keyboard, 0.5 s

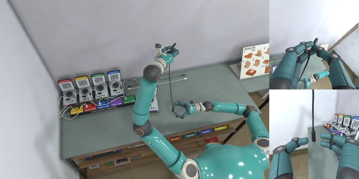R 255 1133 654, -99 6 -11, -10 7 99, 28, tips 0 -22 130, 12 22 131, -12 22 131. L 179 638 716, 49 21 85, 82 -46 -35, 0, tips 0 4 144, 12 -9 147, -12 -1 145. Base. Camera 1388, -1 80 59, 100 1 0

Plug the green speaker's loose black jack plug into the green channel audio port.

R> a10 s5 x3 thumb 0 2 0 index 0 -3 0 middle 0 -3 0
